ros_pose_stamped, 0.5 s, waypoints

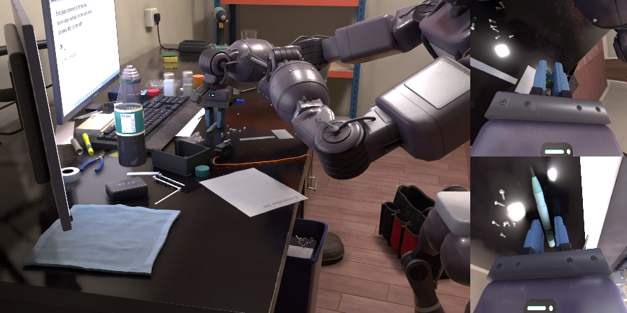R 852 -191 765, 0 0 -100, 96 -28 0, 22. L 690 -136 864, 13 -75 -65, -69 -54 49, 12. Camera 742 1308 1247, 3 -93 -37, -100 -3 0
right_pose: {position: {x: 0.8524, y: -0.1911, z: 0.7650}, orientation: {x: -0.800, y: -0.600, z: -0.003, w: 0.000}}
right_gripper: {position: 0.0220}
left_pose: {position: {x: 0.6898, y: -0.1360, z: 0.8644}, orientation: {x: 0.851, y: -0.315, z: 0.210, w: 0.364}}
left_gripper: {position: 0.0125}

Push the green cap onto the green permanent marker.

right_pose: {position: {x: 0.8524, y: -0.1909, z: 0.7621}, orientation: {x: -0.800, y: -0.600, z: -0.003, w: 0.000}}
left_pose: {position: {x: 0.6899, y: -0.1359, z: 0.8643}, orientation: {x: 0.851, y: -0.315, z: 0.210, w: 0.364}}
left_gripper: {position: 0.0000}
